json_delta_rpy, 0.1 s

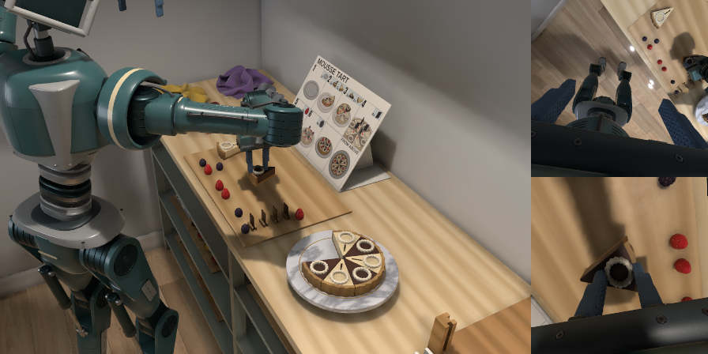R 375 -349 95, 0 -1 -100, -70 71 0, 35. L 352 -18 520, 0 0 -100, 0 -100 0, 110. Base. Camera -751 -914 928, 74 36 -57, 43 -90 0

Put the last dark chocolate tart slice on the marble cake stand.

{"right": {"position": {"x": -9.5, "y": -14.9, "z": 4.3}, "rotation": {"roll": 0.0, "pitch": -0.1, "yaw": -4.1}, "grip": 0.31}}
